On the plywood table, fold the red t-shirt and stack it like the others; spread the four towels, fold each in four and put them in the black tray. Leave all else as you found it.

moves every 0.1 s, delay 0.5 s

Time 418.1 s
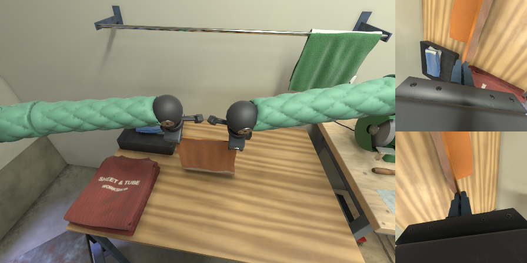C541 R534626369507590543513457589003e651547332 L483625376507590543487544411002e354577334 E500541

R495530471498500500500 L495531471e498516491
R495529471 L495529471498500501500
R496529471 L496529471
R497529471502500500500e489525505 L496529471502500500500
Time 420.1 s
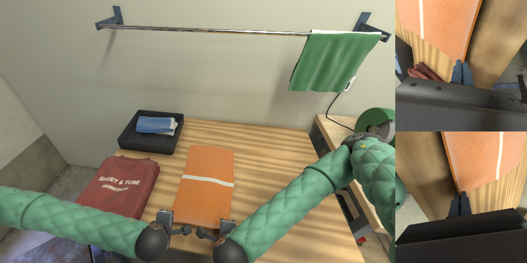C541 R526683316509577563511437576003e625605341 L475683323510577563489563423002e348619308 E500541

hold
hold
R501499500 L501499499
R502500500 L502499500
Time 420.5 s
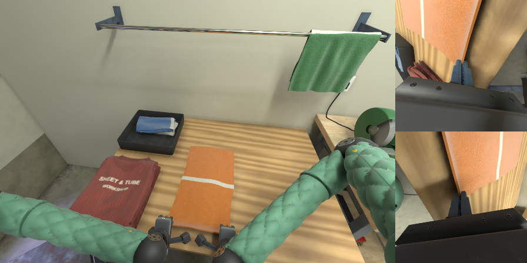C541 R526683315509576564511436576003e624606341 L475683323510576564489565424002e348619308 E500541

R502500500
L501499499
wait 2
R500501498500500499500 L500502499
R500504498500501499510 L500505499500500501510
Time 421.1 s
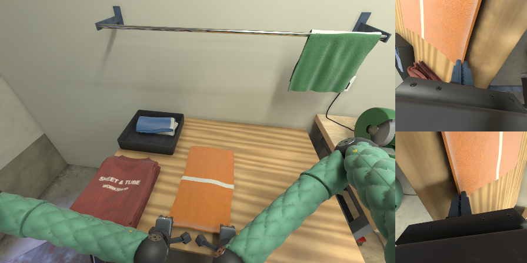C541 R526684315509576564511436576003e624606341 L475683323510576564489565424002e349620308 E500541

R501502499500501500506 L500503499500500501506
R501499500500500500508 L501499500500500501511
R501498500 L501497500
R501497499500500500509 L501497499500500500510
R500497494e498498502 L500497494
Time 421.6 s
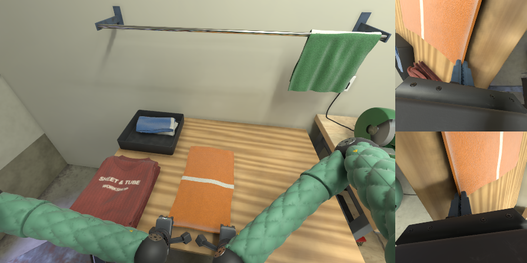C541 R526684315510577564511436576006e624607341 L475685323510577564489564424002e349620308 E500541

R499497488500500500503 L499497489500500500503
R498497485 L498496485
R499496486500500500503 L499495486500500500503e498499499
R499493492499500500500 L500493493499500500500e499495503
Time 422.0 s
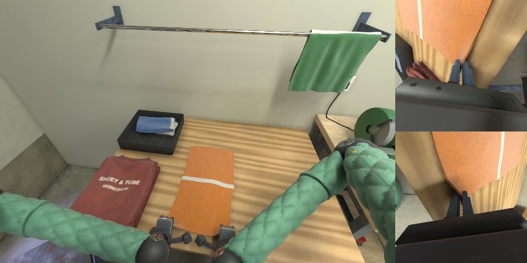C541 R526684315510577563511436576017e624607340 L475684323509577563489564424017e349620308 E500541

R500491499498500501503 L501491500498500500503
R501489505497500501500 L501489504497500501500
R503487507496500501503 L502487506496500501503
R504487512493500501500 L504486512494500501500
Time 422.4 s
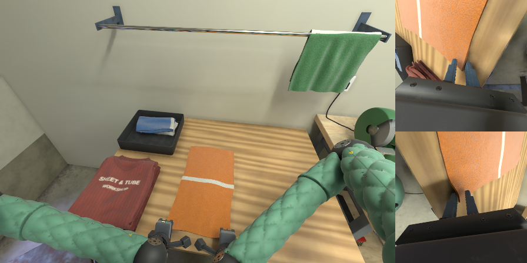C541 R526683311510577563511436576023e621610340 L474684318509577563489564424023e348621306 E500541

R504487519491500501504e523467501 L505487519491500501503
R506486528491500501500e527461499 L506487528490500502500
R507487534490500502503e531458495 L507487534490500502504
R508489536490500502500e530460493 L508487536490500501500
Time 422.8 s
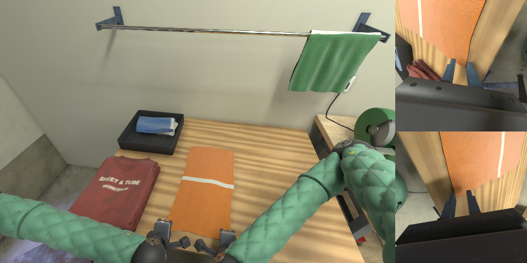C541 R525680311510579561512439578029e625606341 L474680319509579560488561422029e348618309 E500541

R508490536490500502503e526464492 L508489536490500501500
R508491534490500502500e523469491 L508491534490500502500
R509492533489500502500e520471491 L509492533489500502505
R509494531488500502500 L509494531488500502500
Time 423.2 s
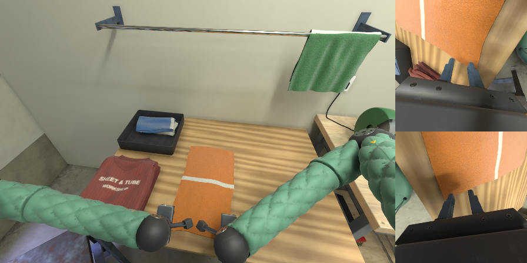C541 R527674321508586550512450586036e635590340 L476675329507587550487550414036e350610316 E500541

R509494531488500502505 L508494531488500502503e514486519
R508495531488500502500 L508496531488500501500e516487519
R507497529488500502500 L508497529488500501500
R507499528489500501500 L507499528489500502500
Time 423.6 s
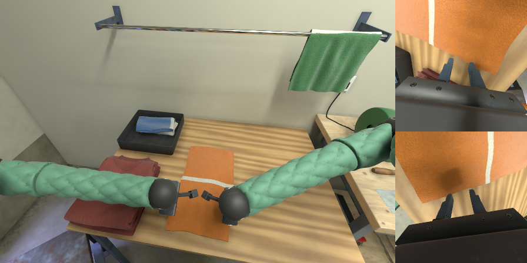C541 R531671337506593536514464592039e645577336 L480671344505593535486536408041e353602325 E500541

R507500527491500501500 L506500527491500502500
R506503526491500501500 L506503526492500501500
R505504523492500501500 L505504523492500501500
R503502513495500501500 L503502513495500500500
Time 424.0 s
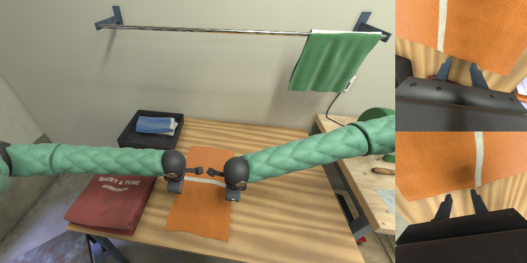C541 R534669352503599515514485598044e650568333 L484669359502599515485515402044e359597332 E500541

hold
hold
hold
R499499499
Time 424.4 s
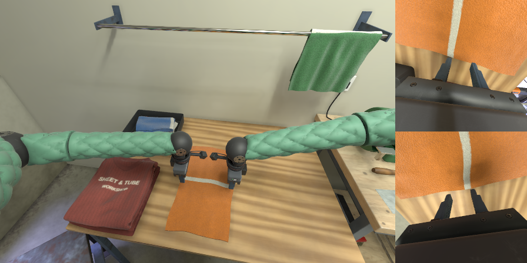C541 R537670363501600501515499599044e649567333 L486671371500600501485501401044e366596337 E500541

hold
R499500500 L499500500
R499500500 L499500500
hold
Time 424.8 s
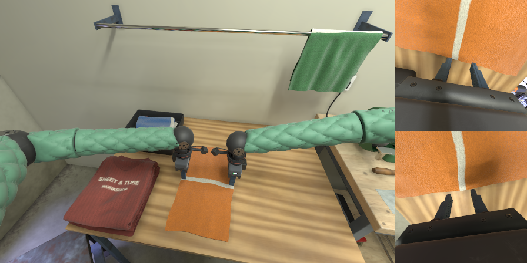C541 R538671364500600500515500599044e650567333 L487671372500600500485500401044e366596337 E500541

hold
R499509497e493504505 L499508500
R499519497 L498519501
R499524497 L498524502
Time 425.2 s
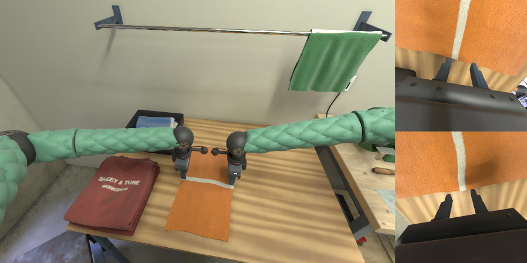C541 R537671364500600500515500599044e649567333 L486671372500600500485500401044e366596337 E500541

R499523498 L499523503500500501500
R499522497 L500522502
R500521497 L499521501
R500512497 L499512500
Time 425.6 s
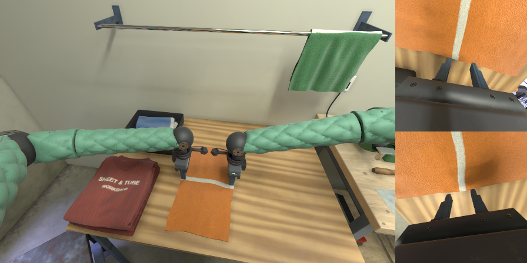C541 R537674364500600500515500599044e648569334 L486674372500600500485500401044e367599337 E500541

R500503498 L499503499
hold
hold
hold
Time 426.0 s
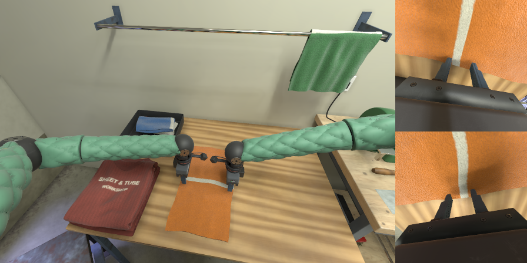C541 R537686363500600500515500599044e646575334 L486686374499600500485500401044e369603336 E500541

hold
R500498499 L500498500
R500497499
hold
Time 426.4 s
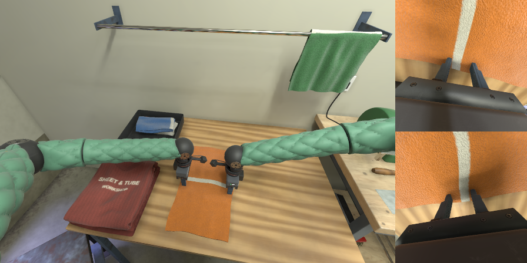C541 R537687363500600500515500599044e646576334 L486687374500600500485500401044e369604336 E500541

hold
hold
hold
R500501499 L499500499
R500502499 L499501499
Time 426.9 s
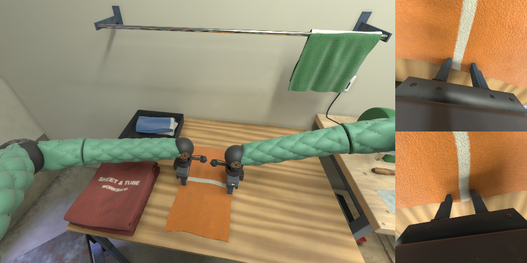C541 R537687363500600500515500599044e646576334 L486687374500600500485500401044e369604336 E500541

R499502499 L500502499
R499501499 L500501499
L500501499
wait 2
R500501499500500500490 L499501499500500500490
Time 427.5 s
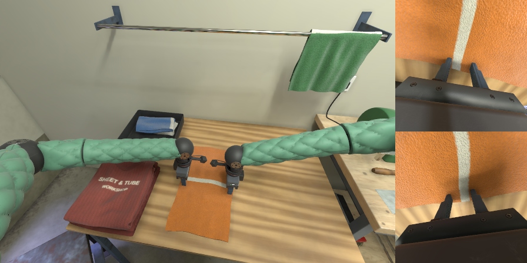C541 R537688363500600500515500599044e646576334 L486688374500600500485500401044e369604336 E500541

R500501499500500500490 L499501499500500500490
R500501499500500500490 L500501499500500500495
L500501499500500500503
R500501499500500500496 L500501498500500499495
L499501498500500499490
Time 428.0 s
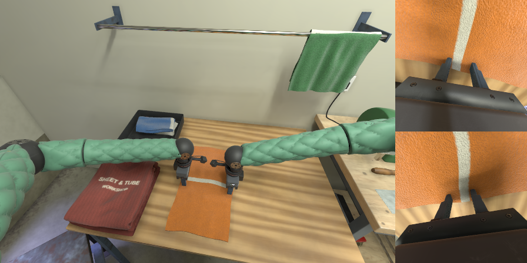C541 R537688363500600500515500599044e646576334 L486688374499600500485500401044e369604336 E500541

hold
L500501499500500500504
R500501498500500500492 L500501499500500500496
hold
